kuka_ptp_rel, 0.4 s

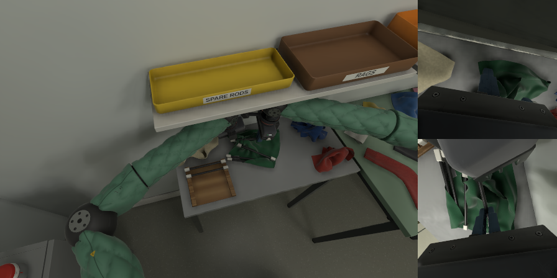R joints 90 34 -86 99 91 -90 -15, 798 -68 52, 0 6 -100, 98 -17 -1, 7. L joints 87 32 -87 94 87 -76 63, 849 29 16, 12 -24 -96, 0 -97 24, 0. Torso joints 449. Base. Camera 417 211 748, 52 -9 -85, -21 -98 -3

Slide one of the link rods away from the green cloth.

R: PTP_REL {A1 0.02, A2 -0.02, A3 0.01, A4 -0.07, A5 0.04, A6 -0.03, A7 -0.04}
R: GRIP(6.6)
L: PTP_REL {A1 -0.09, A2 -0.14, A3 0.00, A4 -0.08, A5 -0.08, A6 0.03, A7 0.06}
L: GRIP(0.6)
